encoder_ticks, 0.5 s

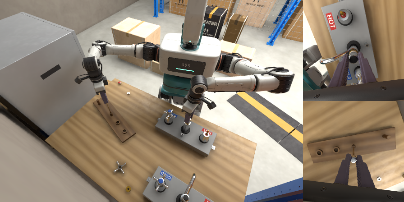R joints 107 79 -86 107 -81 108 -97, 384 -419 179, 1 0 -100, -81 -59 -1, 17. L joints 117 26 -100 109 -66 84 -33, 379 71 163, 0 0 -100, 92 -39 0, 26. Torso joints 341. Base. Camera 859 17 870, -60 -19 -78, -27 96 -3
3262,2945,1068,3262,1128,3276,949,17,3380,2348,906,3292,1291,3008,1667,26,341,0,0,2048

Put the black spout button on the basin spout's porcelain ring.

3291,2916,1096,3225,1149,3336,951,9,3303,2359,989,3294,1240,3072,971,16,342,0,0,2048
